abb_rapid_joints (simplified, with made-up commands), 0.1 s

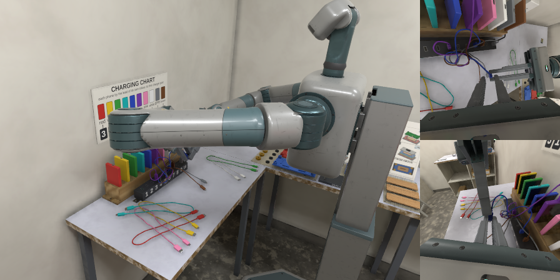R joints 67 38 -87 106 -79 35 -22, 555 33 150, 0 83 -56, 96 -17 -24, 11. L joints 89 42 -104 112 -81 45 -117, 551 60 171, 0 -56 -83, 0 -83 56, 26. Torso joints 765. Base. Camera -51 961 733, 44 -80 -41, -86 -50 6
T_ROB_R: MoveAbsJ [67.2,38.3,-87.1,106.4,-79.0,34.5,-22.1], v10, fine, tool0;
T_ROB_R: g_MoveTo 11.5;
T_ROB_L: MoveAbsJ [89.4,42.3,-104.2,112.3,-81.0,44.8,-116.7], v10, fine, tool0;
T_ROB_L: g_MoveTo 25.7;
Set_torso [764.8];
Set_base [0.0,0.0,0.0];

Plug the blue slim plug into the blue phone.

T_ROB_R: g_MoveTo 0.5;
T_ROB_L: MoveAbsJ [90.1,44.5,-104.5,116.5,-83.1,44.3,-114.0], v200, fine, tool0;
